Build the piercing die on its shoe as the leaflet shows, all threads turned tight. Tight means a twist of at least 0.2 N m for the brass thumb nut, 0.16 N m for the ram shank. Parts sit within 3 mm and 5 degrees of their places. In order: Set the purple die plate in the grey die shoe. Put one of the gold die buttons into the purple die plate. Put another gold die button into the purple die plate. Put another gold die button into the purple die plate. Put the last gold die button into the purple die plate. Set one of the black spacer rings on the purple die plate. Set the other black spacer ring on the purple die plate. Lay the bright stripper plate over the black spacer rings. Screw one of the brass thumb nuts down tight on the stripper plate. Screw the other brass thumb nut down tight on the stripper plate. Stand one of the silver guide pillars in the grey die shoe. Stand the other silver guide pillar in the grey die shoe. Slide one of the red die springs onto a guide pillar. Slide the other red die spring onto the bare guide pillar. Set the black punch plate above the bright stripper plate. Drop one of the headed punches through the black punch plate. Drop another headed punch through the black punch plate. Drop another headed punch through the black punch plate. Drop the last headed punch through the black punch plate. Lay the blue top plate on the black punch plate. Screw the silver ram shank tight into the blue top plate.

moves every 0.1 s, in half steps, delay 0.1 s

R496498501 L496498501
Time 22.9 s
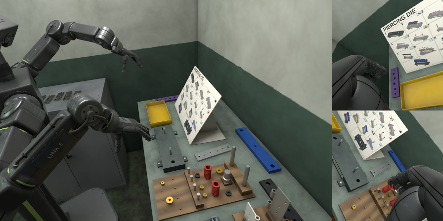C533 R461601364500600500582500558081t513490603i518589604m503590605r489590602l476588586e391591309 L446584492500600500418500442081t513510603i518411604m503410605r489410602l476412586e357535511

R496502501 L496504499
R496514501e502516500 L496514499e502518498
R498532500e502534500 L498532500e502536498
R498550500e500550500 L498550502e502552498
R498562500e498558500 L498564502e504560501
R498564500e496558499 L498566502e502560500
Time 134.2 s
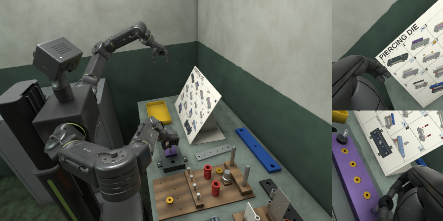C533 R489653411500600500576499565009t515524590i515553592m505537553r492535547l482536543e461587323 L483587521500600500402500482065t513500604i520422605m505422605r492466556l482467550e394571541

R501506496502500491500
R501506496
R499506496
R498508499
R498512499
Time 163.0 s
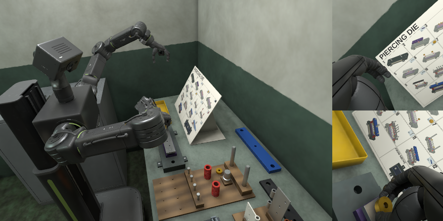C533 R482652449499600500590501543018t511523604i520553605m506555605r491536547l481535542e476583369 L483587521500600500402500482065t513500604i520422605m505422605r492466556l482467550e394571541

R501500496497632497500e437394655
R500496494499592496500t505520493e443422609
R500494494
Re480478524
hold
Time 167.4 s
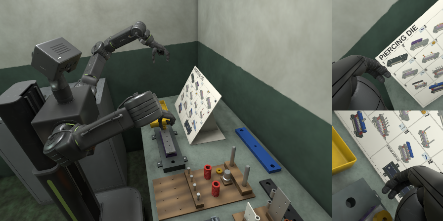C533 R486653453499600500588501547051t498501602i520565605m505565605r491534556l482533550e474577374 L483586520500600500402500482065t513500604i520422605m505422605r492466556l482467550e395571541

R526500482502484499500t522535497e510524454
R500502477500484500500t524529496
R475498470499484498500t508503500
R456496475499484498500t496485504
R446498486502484499500t492481504
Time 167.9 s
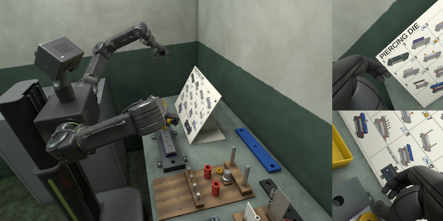C533 R489653450500600500582500557018t520535600i520565605m505565605r491534556l482533550e475579366 L483587522500600500402500482065t513500604i520422605m505422605r492466556l482467550e394571541

R451502495501488502500t492474505
R460504499t498468506
R470504498t503462506
Rt510468502
Rt505494500
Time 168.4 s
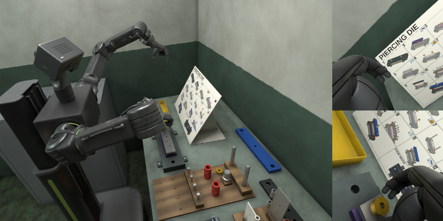C533 R482653449500600500578500562045t510507605i520565605m505565605r491534556l482533550e475579365 L483586521500600500402500482065t513500604i520422605m505422605r492466556l482467550e394571541

Rt502508500
Rt500513500
hold
R499498496
Rt500502500
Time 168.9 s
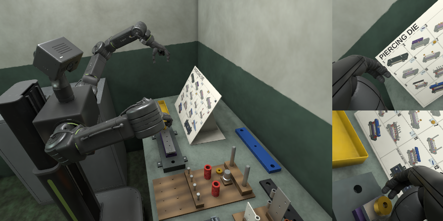C533 R482653449500600500578500562040t513512604i520565605m505565605r491534556l482533550e475579365 L483587521500600500402500482065t513500604i520422605m505422605r492466556l482467550e394571541

hold
hold
R499500498
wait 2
R501498518500498500500
R506498536
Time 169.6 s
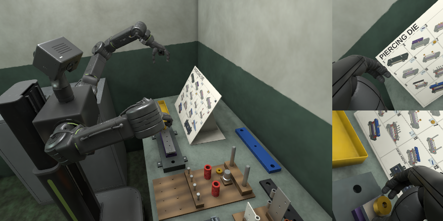C533 R482653449500600500578500562039t513513604i520565605m505565605r491534556l482533550e475579365 L483587521500600500402500482065t513500604i520422605m505422605r492466556l482467550e394571541

R517498545500496500500e502502543
R527498538
R536498519501496498500
R541498499501496498500t499509500
R537498477501496498500t495511500
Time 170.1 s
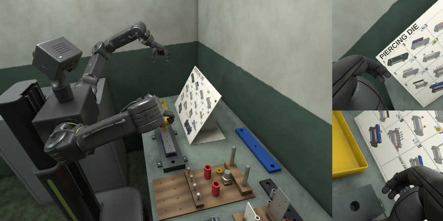C533 R487653457500600500576500565045t520507604i520565605m505565605r491534556l482533550e475580371 L483587522500600500402500482065t513500604i520422605m505422605r492466556l482467550e394571541

R526500460500496500500t491511500
R504500453500494500500t489506500
R481502455500494500500t487498500
R462500475500494500500t490494500
R455500496t494491500e499496502
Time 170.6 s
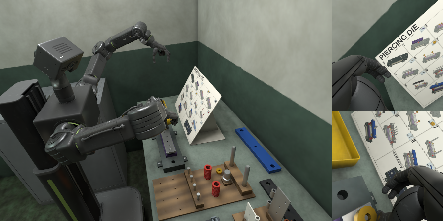C533 R489653450500600500575500566029t510523604i520565605m505565605r491534556l482533550e475580365 L484587521500600500402500482065t513500604i520422605m505422605r492466556l482467550e394571541

R462498519500496500500t498492500e499494525
R476500532500496500500t502493500
R496500538500496500500t506495501
R514498536500496500500t510500501
R529498523502496499500t511506501
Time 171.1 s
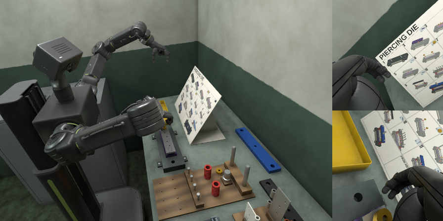C533 R484653455500600499572501569051t505501604i520565605m505565605r491534556l482533550e475580369 L483586521500600500402500482065t513500604i520422605m505422605r492466556l482467550e394571541

R541498505502496499500t510513501
R539500485502496499500t504517500
R530500467t497519500
R510500456499496498500t493517499
R492500455499494498500t488511500e496492462
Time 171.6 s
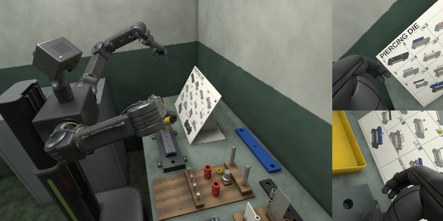C533 R489653454499600500571500570032t531520603i520565605m505565605r491534556l482533550e475581366 L483587522500600500402500482065t513500604i520422605m505422605r492466556l482467550e394571541

R474500468t484501501e496492478
R459500487500494500500t486491503e497492497
R457500510500494500500t484483504
R466500526500494500500t486474505
R484498531500494500500t490467505
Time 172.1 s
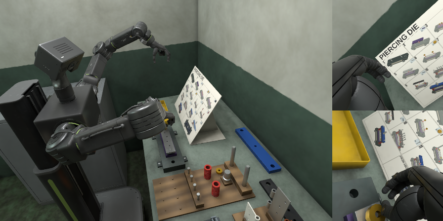C533 R485653453500600500569500573014t507539598i520565605m505565605r491534556l482533550e475580365 L484587522500600500402500482065t513500604i520422605m505422605r492466556l482467550e394571541

R504500530500494500500t495463505
R523500516t498461503
R533502499500496500500t502463501
R531504477500496500500t505466499
R522506461t504470498e500502469
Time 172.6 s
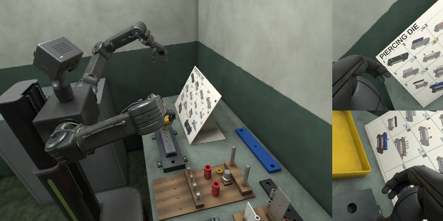C533 R488652457500600500566500575037t511516604i520565605m505565605r491534556l482533550e475580368 L483587522500600500402500482065t513500604i520422605m505422605r492466556l482467550e394571541

R503506451500496500500t501473498e498498461
R482506451500496500500t498471497e497498466
R462502469502494499500t504481497e498498478
R456498491t502508501
R463500517500496500500t501520503
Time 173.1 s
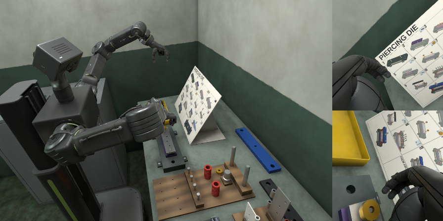C533 R486653450501600500564499577060t512492602i520565605m505565605r491534556l482533550e475580362 L483586521500600500402500482065t513500604i520422605m505422605r492466556l482467550e394571541

R473500530t500520502
R494500537500496500500t500513500
R510498535500496500500t500507500
R527498524t501509500
R540498508500496500500t500512500
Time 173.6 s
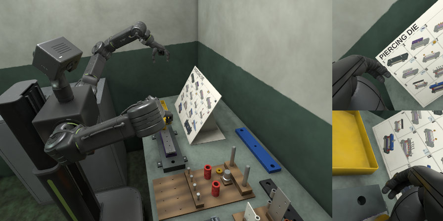C533 R484653457500600500562500579048t516505605i520565605m505565605r491534556l482533550e475580368 L483586521500600500402500482065t513500604i520422605m505422605r492466556l482467550e394571541

R540500487500496500500t497514499
R533500468502494499500t492513499
R515500456t487511499e496494462
R493500452502494499500t486501500e494492462
R466500460500494500500t490494500e493492469
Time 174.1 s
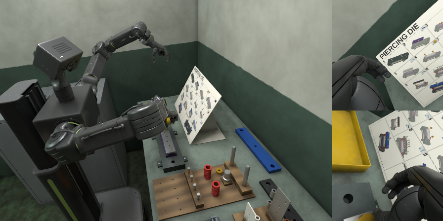C533 R489653453500600500560500580027t513526603i520565605m505565605r491534556l482533550e475580363 L484587521500600500402500482065t513500604i520422605m505422605r492466556l482467550e394571541

R451498472t494491501
R458498485t497491501
Rt501492501
Rt504495501
Rt506498501
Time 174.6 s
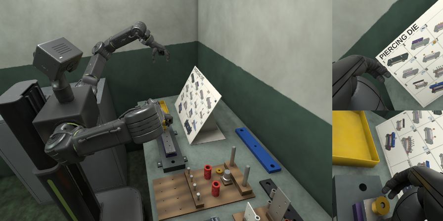C533 R482653449500600500558500581039t508514604i520565605m505565605r491534556l482533550e474580360 L483587522500600500402500482065t513500604i520422605m505422605r492466556l482467550e394571541

hold
R498498499
R496498509500498500500
R493500529500496500500
R498500544500492500500
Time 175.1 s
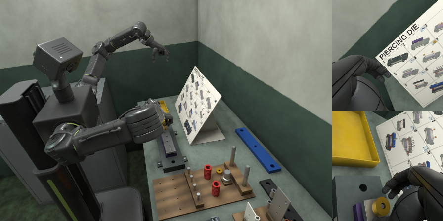C533 R482653451500600500557500582039t512513605i520565605m505565605r491534556l482533550e474580362 L483587521500600500402500482065t513500604i520422605m505422605r492466556l482467550e394571541

R507500548500492500500
R519498538502492499500
R533500522502492499500t500508499
R540500501501492498500t498511499e501502498
R538500479501492498500t494512499e499498482
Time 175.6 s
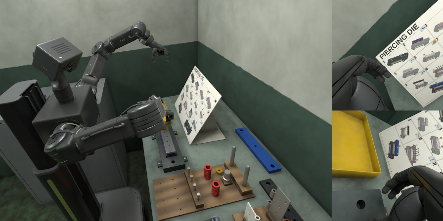C533 R485653458499600500553500585044t523509604i520565605m505565605r491534556l482533550e475581368 L483587522500600500402500482065t513500604i520422605m505422605r492466556l482467550e394571541

R525500464499492498500t489510499
R507500452500490500500t486503500
R484502457500490500500t486496501
R465500470500490500500t490491501
R457500493500492500500t494491501
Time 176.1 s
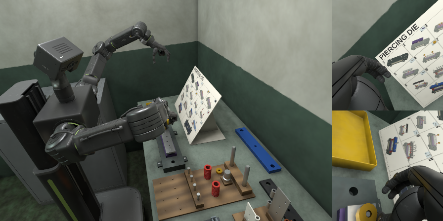C533 R487653451500600500548500588031t507521603i520565605m505565605r491534556l482533550e475580361 L484587521500600500402500482065t513500604i520422605m505422605r492466556l482467550e394571541

R459498516500492500500t499491501
R471500531500492500500t502494501
R488500541500492500500t508497501
R508498537500492500500t510502501
R525498528502492499500t514508501e502502529
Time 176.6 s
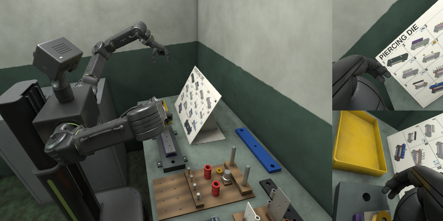C533 R482653456500600499543501591053t500499603i520565605m505565605r491534556l482533550e475581365 L483587521500600500402500482065t513500604i520422605m505422605r492466556l482467550e394571541

R533498514502492499500t516516502
R534498497502492499500t515522501
R525498485502492499500t512528500
R509500475500492500500t507532498
R489500470500492500500t502534497
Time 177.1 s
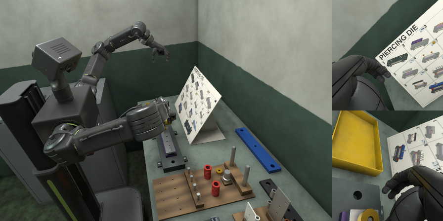C533 R487653454500600500537500593053t520499604i520565605m505565605r491534556l482533550e475581363 L483586521500600500402500482065t513500604i520422605m505422605r492466556l482467550e394571541

R470500467500492500500t499533495
R465500472t498529495
R472500481t497524495
R485500490t497500501i500495500m500495500
Rt498492502
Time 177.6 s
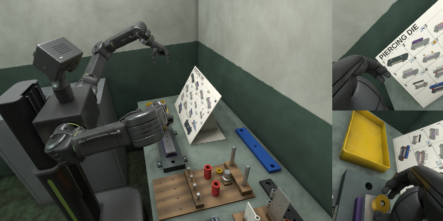C533 R482653449500600500533500594028t513524603i520564605m505564605r491534556l482533550e474581357 L483587521500600500402500482065t513500604i520422605m505422605r492466556l482467550e394571541

Rt500489502i500495500m500495500
R498498499i500495500m500495500
Rt500496500i500495500m500495500
Ri500495500m500495500
Ri500495500m500495500
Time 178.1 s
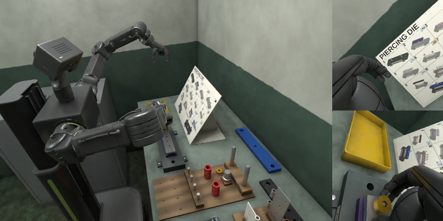C533 R482653449500600500533500594031t513512604i521556606m505555606r491534556l482533550e474580357 L483587521500600500402500482065t513500604i520422605m505422605r492466556l482467550e394571541

Rt500502500i499499500m500499500
Rt500510499i499496498m500497498r500500499l501500499
Rt501519497i498491497m500493497r500500497l501500498
Rt502527492i498486495m500488494
Rt502522493l501500498
Rt502522492i498484495m499486494r500500498l501500498
Rr500500498
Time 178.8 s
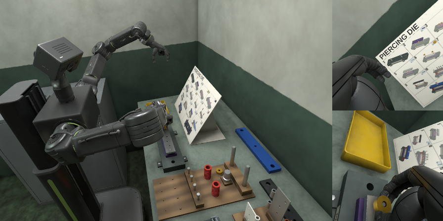C533 R482653449500600500533500594018t513524603i520555605m505553604r492533552l483533547e474581357 L483587521500600500402500482065t513500604i520422605m505422605r492466556l482467550e394571541

Rr500500498l500500498
Rr500500498l500500498
hold
Rt503522492r500500498l500500498
hold
hold
Rr500501499l500501499
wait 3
R497500497500508500500i497484494m500487495r500501499l500501499
R497500497500526500500
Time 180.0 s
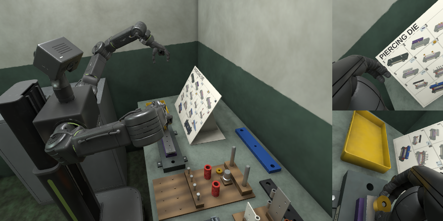C533 R482653449500600500533500594018t512523603i520554605m505553605r492534548l482534543e474580357 L483587521500600500402500482065t513500604i520422605m505422605r492466556l482467550e394571541

R497500497500542500500
R497500497500552500500
R499500496502546499500t505522492m499486493r500501499e503500518
hold
Rt508522492
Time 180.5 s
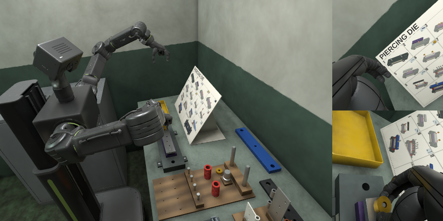C533 R482653449500600500558500582018t510523603i520554605m506553605r492535547l482535542e475581360 L483587522500600500402500482065t513500604i520422605m505422605r492466556l482467550e394571541

hold
hold
hold
R497500497500520500500
R497500497500538500500
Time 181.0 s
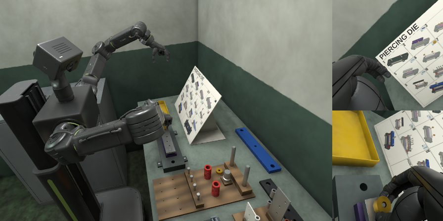C533 R482653449500600501560500580018t511523603i520554605m506553605r492536547l482535542e475581360 L483587521500600500402500482065t513500604i520422605m505422605r492466556l482467550e394571541

R497500497500538500500
hold
Rt509523492
hold
hold
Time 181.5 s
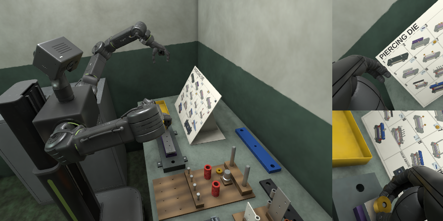C533 R482653449500600501573500568018t510523603i520553605m506553605r492536547l482535542e475581363 L483587521500600500402500482065t513500604i520422605m505422605r492466556l482467550e394571541

R499500496500520500500
R499500496500536500500
R499500496500536500500t510523491
hold
hold
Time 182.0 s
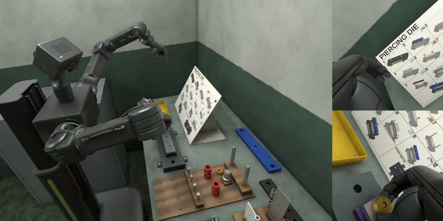C533 R482653449500600501583500556018t511523604i520553605m506553605r492536547l482535542e475581366 L483587522500600500402500482065t513500604i520422605m505422605r492466556l482467550e394571541

hold
hold
R499500496500522500500t511524491e498494521
R497500497500538500500
R497500497500538500500
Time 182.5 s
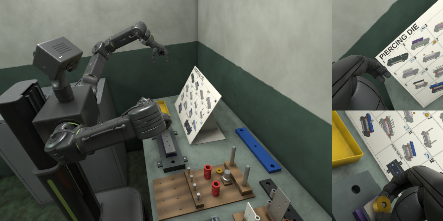C533 R482653449500600501588500548018t511523604i520553605m506553605r492536547l482535542e475581368 L483587521500600500402500482065t513500604i520422605m505422605r492466556l482467550e394571541

hold
Rt512524491
hold
hold
Rt513524490m498485493
R499498498t507513497i499492498m499492497
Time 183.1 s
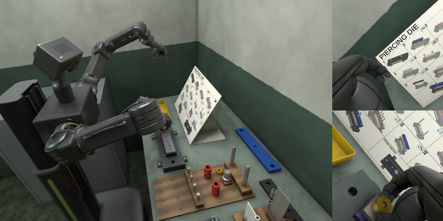C533 R482653449500600501592500539018t511523604i520553605m506553605r492536547l482535542e475581370 L483587521500600500402500482065t513500604i520422605m505422605r492466556l482467550e394571541

Rt499500500i500499500m501500500
Rt500499500i500501500m501501500
Rt501499500i499502500m500502500
Rt501498500i499502500m500502500
Rt501498500i500503500m500503500
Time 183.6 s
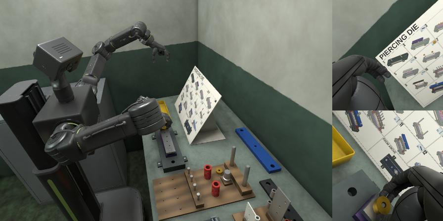C533 R482653449500600500592500539023t510520604i520556605m506556605r492536547l482535542e475581370 L483587521500600500402500482065t513500604i520422605m505422605r492466556l482467550e394571541

R498498499t502492500i500510500m500509500r500500502l500499503
Ri500509500m499509500r500499503
R499486496t502496501i500504500m499505500r500498506l501498505
R502464493t501500501r500500504l500500503
R520454474498494499500i500499500r500500502l500500503
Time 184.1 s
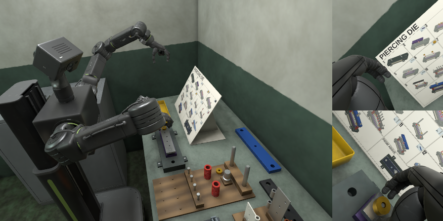C533 R482651449500600500592500539038t512514604i520564606m506564605r492534552l482533547e475580370 L483587521500600500402500482065t513500604i520422605m505422605r492466556l482467550e394571541

R545460446495482497500r500500502l500500501
R571474418494470493500l500500501e485492394
R588486399494464493500l500500501e480502377
R594492391493462491500r500500502e474510376
R594494391493462491500l501499502e470516384
